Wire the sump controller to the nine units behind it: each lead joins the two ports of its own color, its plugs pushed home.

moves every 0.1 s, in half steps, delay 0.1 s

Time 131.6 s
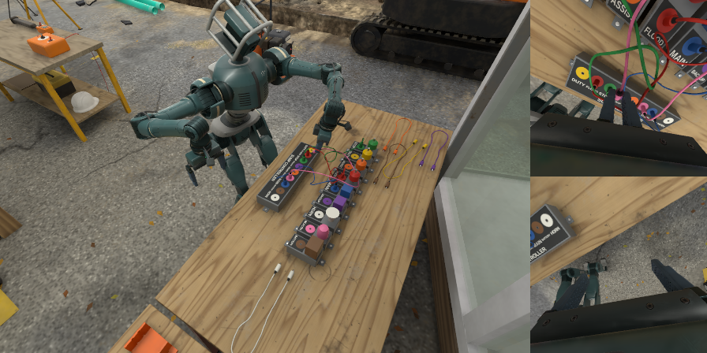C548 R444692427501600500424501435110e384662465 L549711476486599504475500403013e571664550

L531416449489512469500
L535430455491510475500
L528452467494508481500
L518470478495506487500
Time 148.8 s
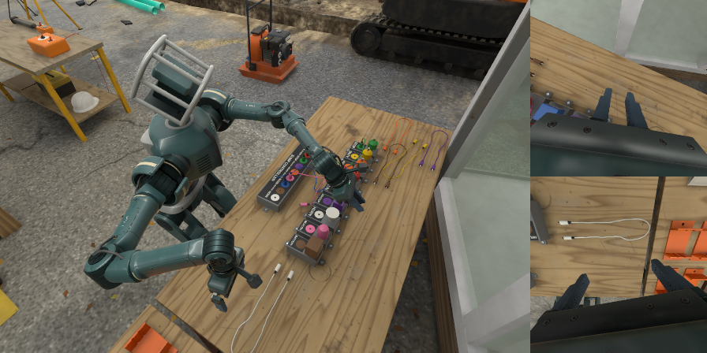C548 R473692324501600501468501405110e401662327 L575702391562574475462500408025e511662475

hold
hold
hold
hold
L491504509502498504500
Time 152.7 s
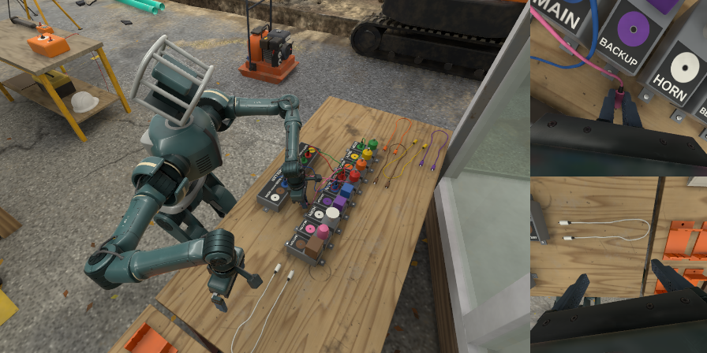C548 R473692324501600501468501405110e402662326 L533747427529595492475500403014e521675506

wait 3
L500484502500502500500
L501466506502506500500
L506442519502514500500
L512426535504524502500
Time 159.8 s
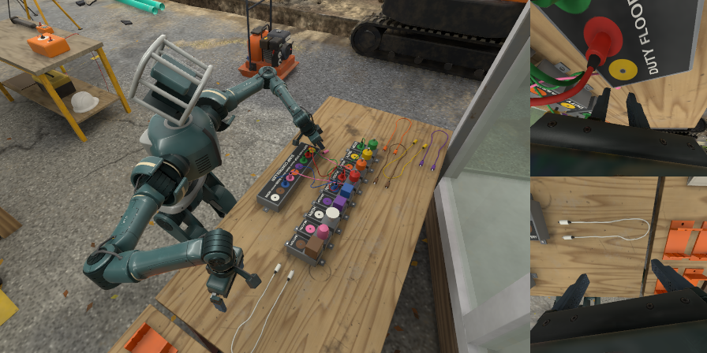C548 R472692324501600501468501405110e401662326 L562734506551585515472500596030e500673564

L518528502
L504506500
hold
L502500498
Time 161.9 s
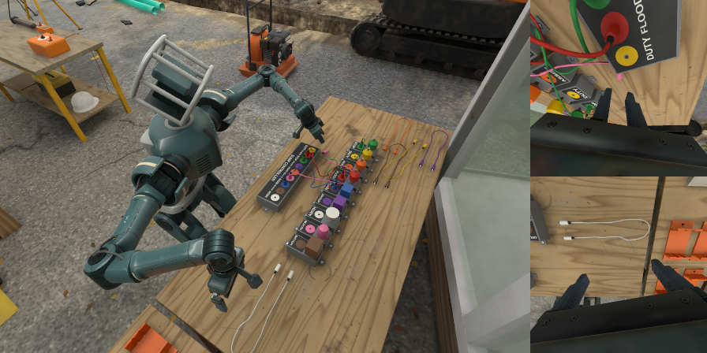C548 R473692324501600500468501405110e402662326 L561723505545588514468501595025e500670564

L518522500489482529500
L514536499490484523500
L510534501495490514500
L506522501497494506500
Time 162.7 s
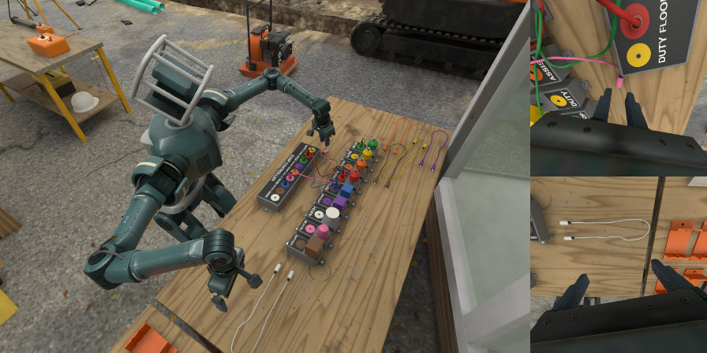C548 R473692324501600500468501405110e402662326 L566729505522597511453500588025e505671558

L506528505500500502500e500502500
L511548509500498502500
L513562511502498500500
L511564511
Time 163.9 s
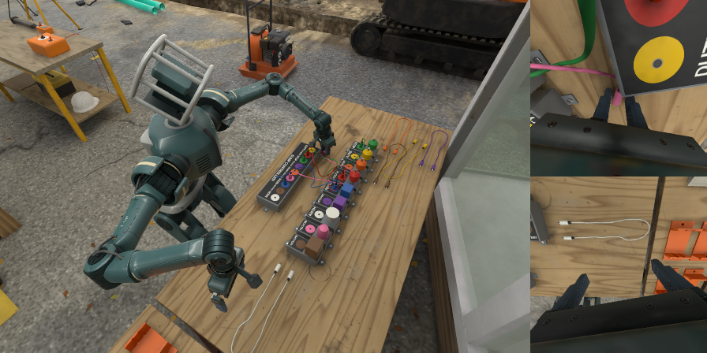C548 R473692324501600500468501405110e401662326 L569748508521597512451500587025e507677556

hold
hold
hold
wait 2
L500488502500502500500
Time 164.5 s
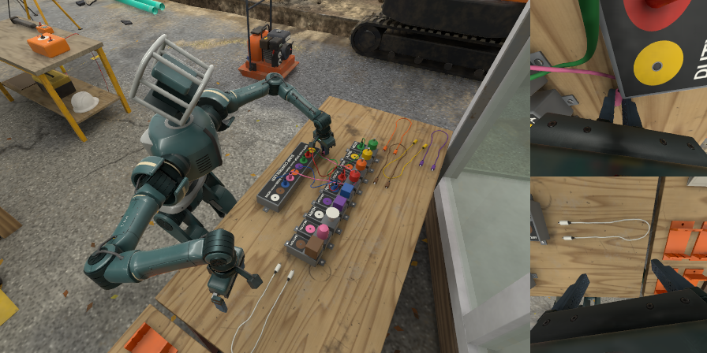C548 R473692324501600501468501405110e401662326 L569748508521597512452500587014e507677556

L501474506500500498500
L504454517500498496500
L508442535501494494500
L516444562501486494500e475478530
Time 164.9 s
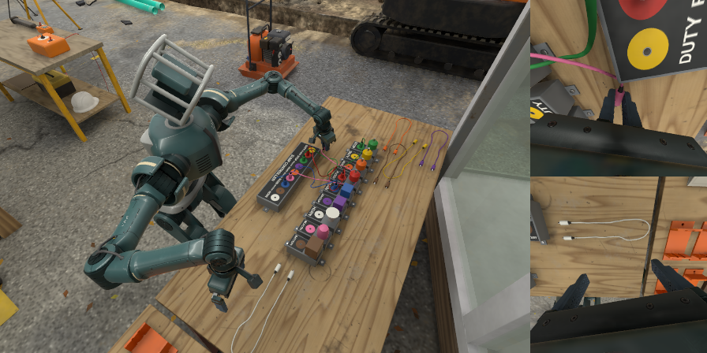C548 R473692324501600501468501405110e401662326 L569741510523597512451501587014e505676558

L523456587501478494500
L528476603502470496500
L527496609502464500500
L526520603498462504500
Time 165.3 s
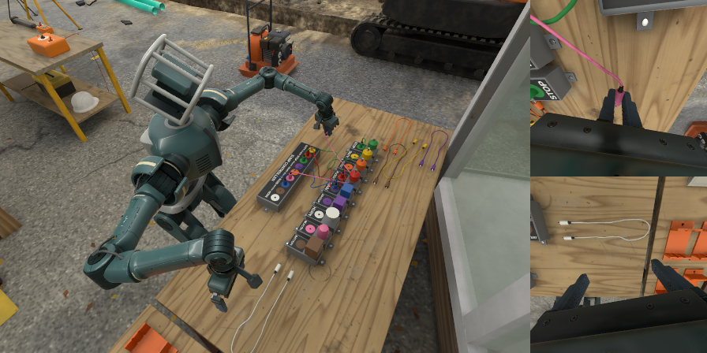C548 R473692324501600500468501405110e401661326 L574733527524596516438502579014e500673564

L520540597497464506500
L511556588501468508500
L504564583503472508500
L496556576509480509500
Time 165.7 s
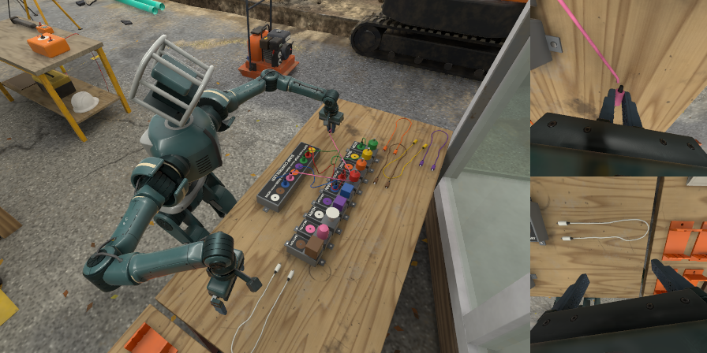C548 R472693323501600501468501405110e401662326 L580739538517598513422505562014e502676563

L491542569512488505500
L489532567
L487524569516492504500
L487522569517492506500
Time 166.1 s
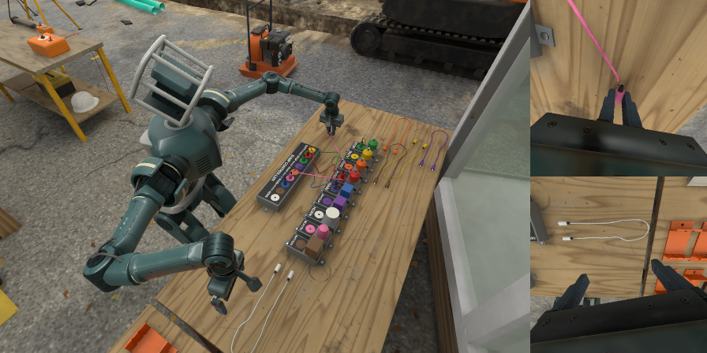C548 R472693323501600501468501405110e401661326 L581744540514599510418506557014e503678561

hold
hold
L488520555e500494502
L492520541
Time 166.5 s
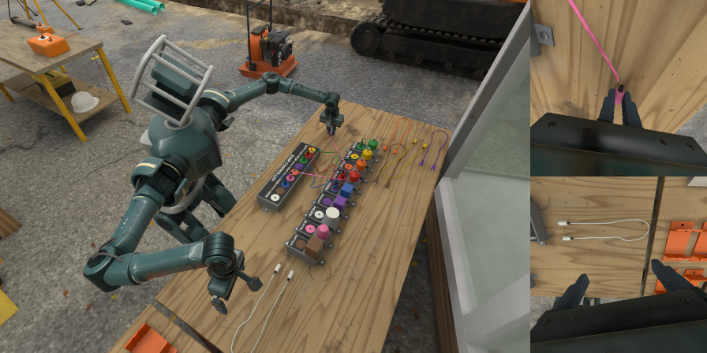C548 R473693323501600501468501405110e401662326 L581745540513599510418505557014e503678561

L495518530
L496518524
L495516526
hold
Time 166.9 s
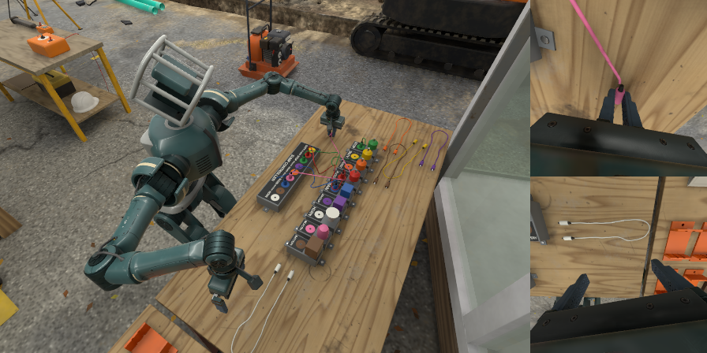C548 R473692324501600501468501405110e402662327 L581745538512598514416503555014e505677559

hold
hold
L494500519508500501500
L496484504506498497500
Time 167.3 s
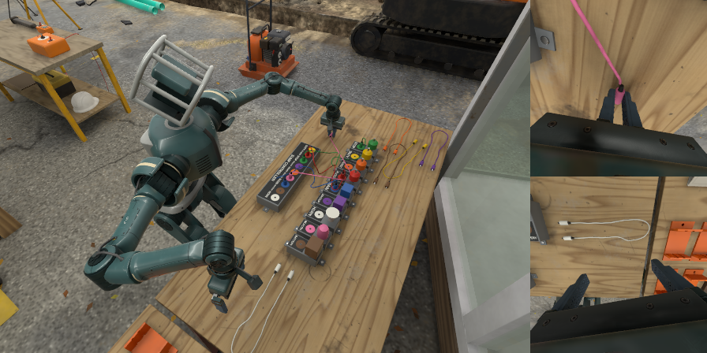C548 R473692324501600501468501405110e402662326 L581745537512598514416502554014e505677558

L502460476501494490500
L508436446493492485500
L512412423486488478500
L517398409481482472500
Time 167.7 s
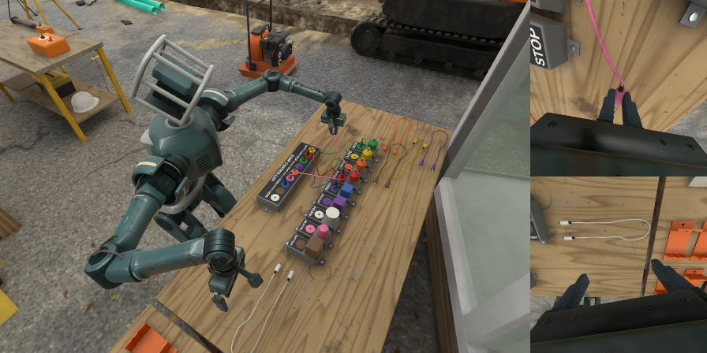C548 R473692325501600500468501405110e402662327 L582734530520597513414511549014e504674559

L520394408475478471500e500470496
L524396408471474473500e505470488
L532402409466472476500e512476479
L538414407462470480500e519476468
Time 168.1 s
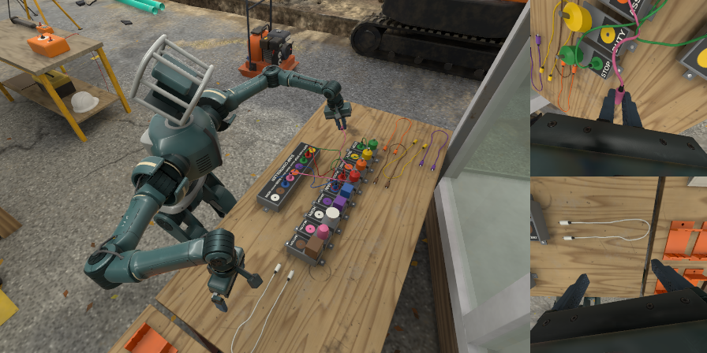C548 R473692324501600500468501405110e402662326 L587711510539592499412538529014e505668558

L548426408459466486500e525480456
L556436409459464490500
L558446407456464494500
L556452405454464495500
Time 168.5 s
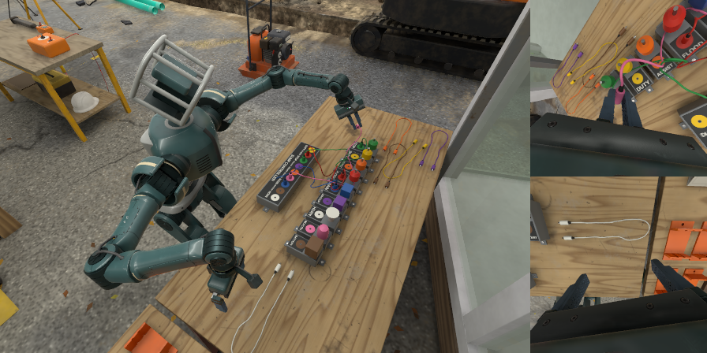C548 R473692324501600500468501405110e402662326 L597696489549585482413549493014e511664548

L552460401454464497500
L547468396456466501500
L537472391455468505500
L524476388455470507500
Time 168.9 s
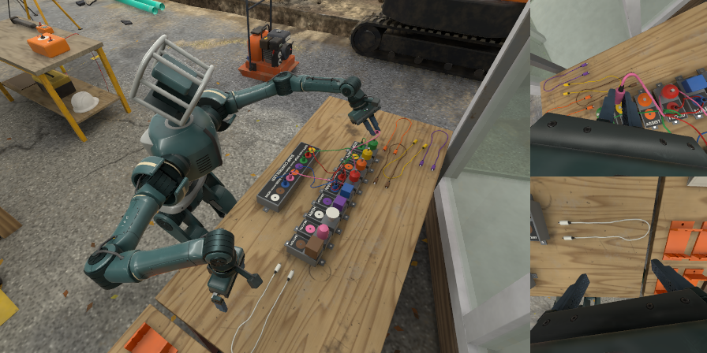C548 R473692324501600500468501405110e402662326 L607688467555577468419538455014e517663532

L504478384457476510500e509496435
L484478382459482512500e506494446
L469478390465488510500
L465482406473494509500
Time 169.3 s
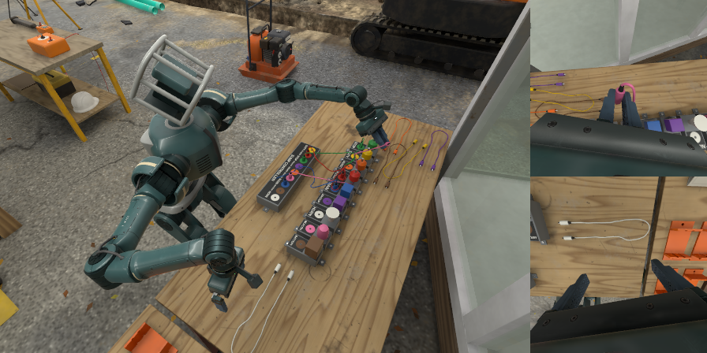C548 R473692324501600500468501405110e402662326 L607684445555571455426517435014e520663517

L473484433481498506500
L482486458488498503500
L492488479
hold
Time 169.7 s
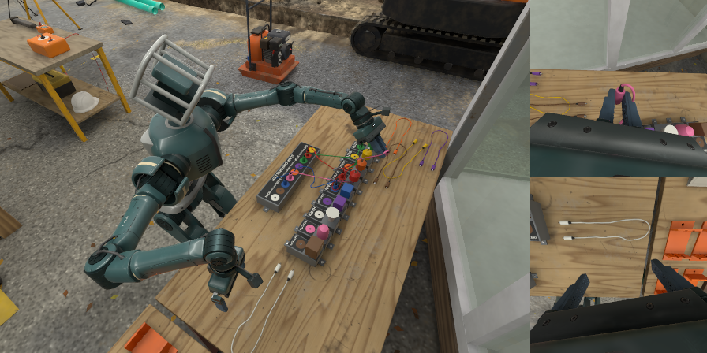C548 R473692324501600500468501405110e402662326 L601682431552567447427503431014e520664512

hold
hold
L493492509
L486490523
L483492530
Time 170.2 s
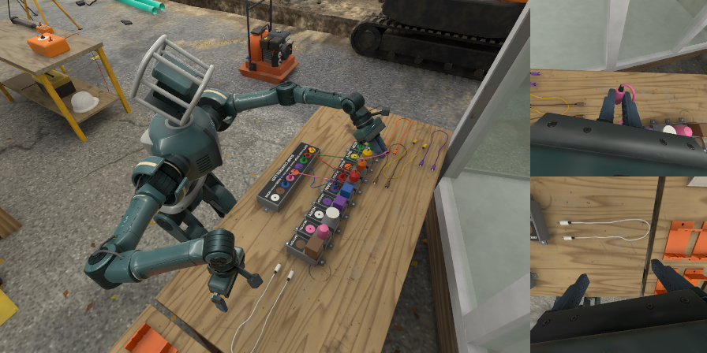C548 R473692324501600500468501405110e401662326 L600682431552567447427502431014e520664513

L485496531
L492498521
hold
hold
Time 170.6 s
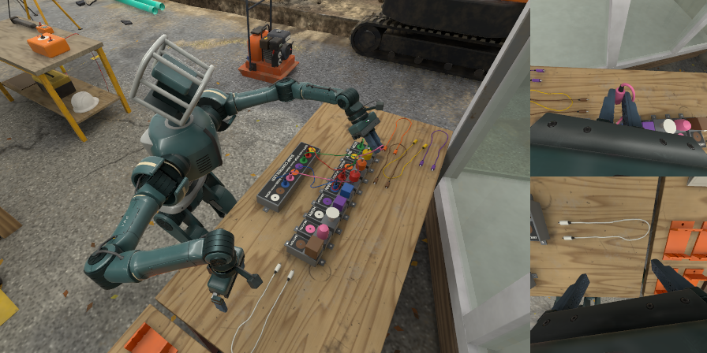C548 R473692324501600501468501405110e401662326 L597680436553566446427502431014e520664521

hold
L501504514502502502500
L505506533506506503500
L510510561512514501500e495500528
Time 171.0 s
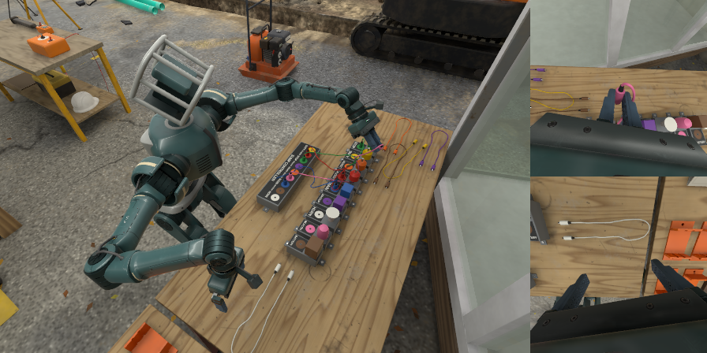C548 R473692324501600501468501405110e401662326 L598681438552567447426503432014e520664521

L513514588518524502500e493500533
L511518608526532503500e493500529
R500500500 L504522617532538501500e493498527
L492526620534542501500e493496529
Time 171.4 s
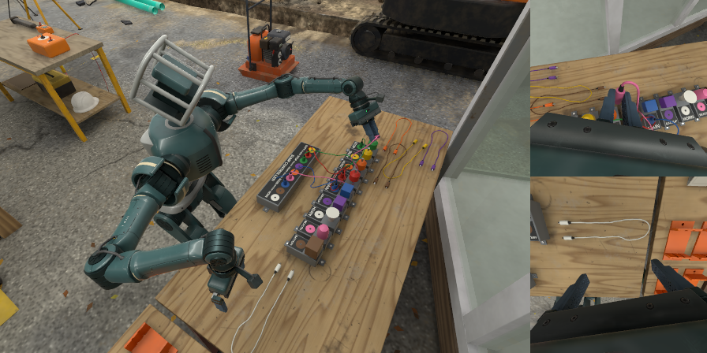C548 R473692324501600501468501405110e402662326 L600684458541576450415512448014e519664527

L480530619534542501500
L468538615536542502500
L461548609536542502500
L457562602536542504500
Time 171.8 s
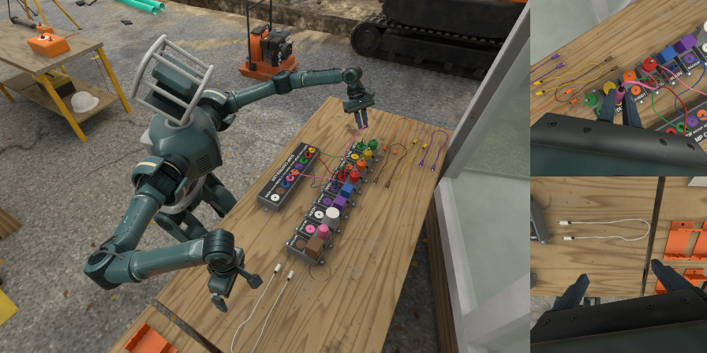C548 R473692324501600501468501405110e401662326 L596692484526588461404521481014e516665536

L456572598536542504500
L461580590536542502500e481518548
L467586585536542502500e482518540
L476596580536542502500e483522532
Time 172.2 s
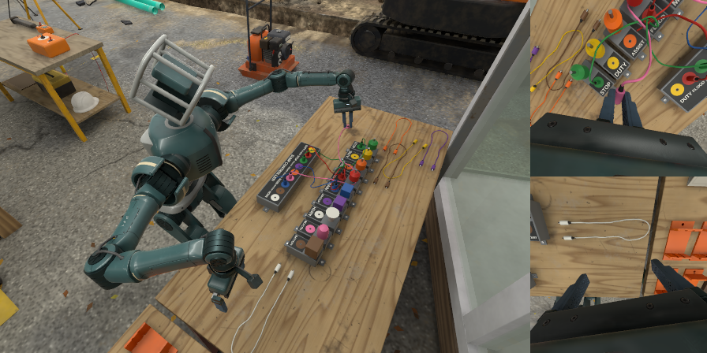C548 R473692324501600501468501405110e401662326 L588705502517596478403520513014e512669547

L482604575536542502500
L487606569536540502500
L489604563536538502500
L493594550530534501500
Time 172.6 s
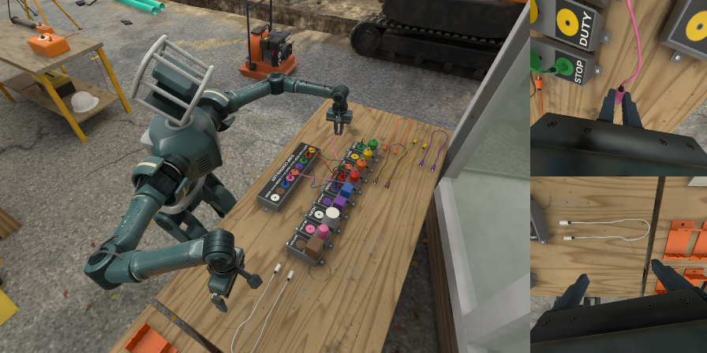C548 R473692324501600501468501405110e402662326 L584727519512599500412510547014e509674553

L494580536524526502500
L496556520516516502500
L499534508508508499500
L500516502502504498500
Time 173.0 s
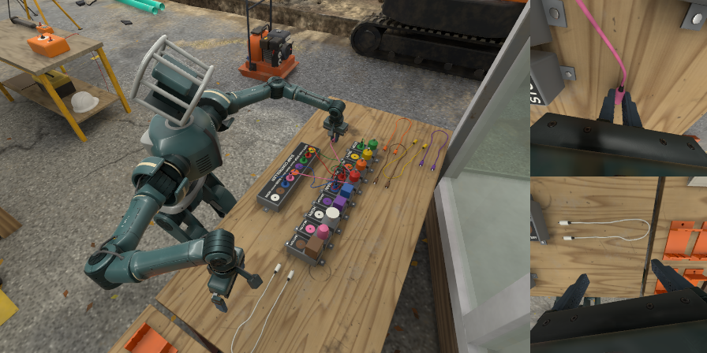C548 R473692324501600501468501405110e402662326 L583745527512598516424499565014e509680553

L500504502
hold
hold
L500500500500500500511
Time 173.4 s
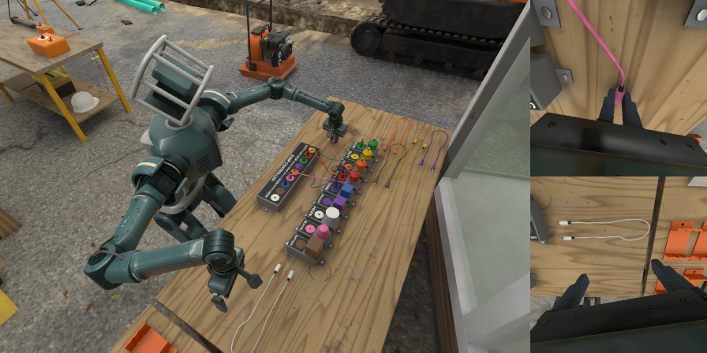C548 R473692324501600500468501405110e402662326 L583747527513598516424499566014e509681553

hold
hold
hold
L500496500
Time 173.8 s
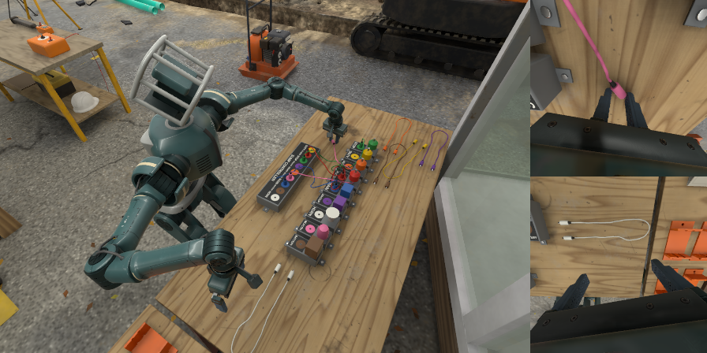C548 R473692324501600500468501405110e402662326 L583747527513598516424499565025e509681553

L498484498498498502500e498486502
L498466496496496502500
L497436494490490503500
L493408491481484504500
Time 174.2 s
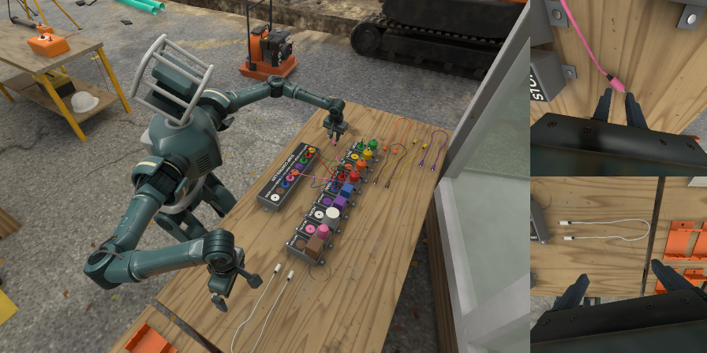C548 R473692324501600500468501405110e401662326 L582741527512598515423500564025e509679553

L484392482475476506500
L469392471471472507500
L450402455469470509500
L432418441467470509500e470478535
